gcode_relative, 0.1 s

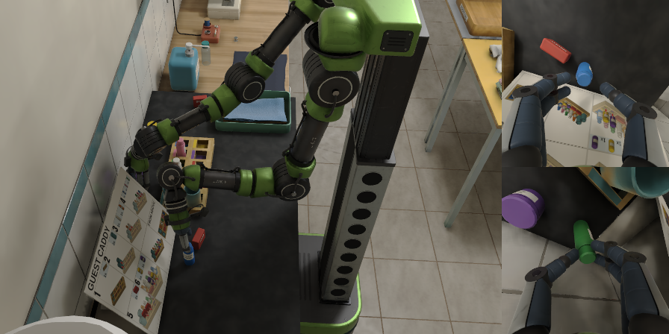R 649 123 93, 12 27 -95, -67 73 12, 16, tips 0 -16 145, 12 16 147, -12 18 147. L 448 341 125, -9 -2 -100, -25 97 0, 43, tips 0 31 145, 12 -29 147, -12 -29 146. Base. Camera 234 1195 1416, 2 -67 -74, -100 -5 2

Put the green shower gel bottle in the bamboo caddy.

T1 G91 G1 X0.2 Y-0.3 Z1.3 A0.0 B0.0 C0.0 S1.6
T1 M100 (thumb) 0.0 0.9 -0.3
T2 G91 G1 X0.0 Y0.0 Z0.0 A0.0 B0.0 C0.0 S43.0
